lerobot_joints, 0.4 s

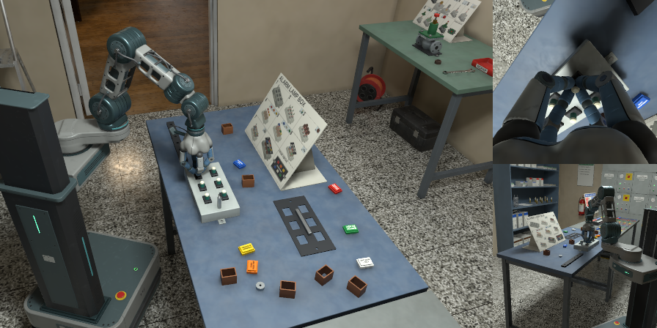R joints 68 31 16 114 0 50 -42, 62 -496 75, 0 1 -100, 53 -85 -1, 10, tips 0 -14 157, 15 0 157, 0 15 158, -14 0 157. Torso joints 594. Base. Camera -1126 -929 1045, 78 17 -60, 23 -97 3
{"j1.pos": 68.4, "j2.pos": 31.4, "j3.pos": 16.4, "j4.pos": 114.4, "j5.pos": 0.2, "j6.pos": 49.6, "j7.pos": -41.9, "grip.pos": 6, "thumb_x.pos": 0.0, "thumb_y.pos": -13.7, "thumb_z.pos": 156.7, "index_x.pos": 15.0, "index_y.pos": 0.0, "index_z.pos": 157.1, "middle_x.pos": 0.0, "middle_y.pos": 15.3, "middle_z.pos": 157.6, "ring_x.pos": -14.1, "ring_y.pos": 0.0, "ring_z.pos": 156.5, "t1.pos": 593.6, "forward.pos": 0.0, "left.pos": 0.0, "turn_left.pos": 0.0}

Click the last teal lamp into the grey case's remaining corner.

{"j1.pos": 68.3, "j2.pos": 31.3, "j3.pos": 17.6, "j4.pos": 114.5, "j5.pos": 0.2, "j6.pos": 48.4, "j7.pos": -41.8, "grip.pos": 0, "thumb_x.pos": 0.0, "thumb_y.pos": -0.8, "thumb_z.pos": 149.8, "index_x.pos": -4.0, "index_y.pos": 0.0, "index_z.pos": 145.6, "middle_x.pos": 1.0, "middle_y.pos": -7.7, "middle_z.pos": 143.6, "ring_x.pos": 3.4, "ring_y.pos": 0.0, "ring_z.pos": 146.1, "t1.pos": 593.4, "forward.pos": 0.0, "left.pos": 0.0, "turn_left.pos": 0.0}
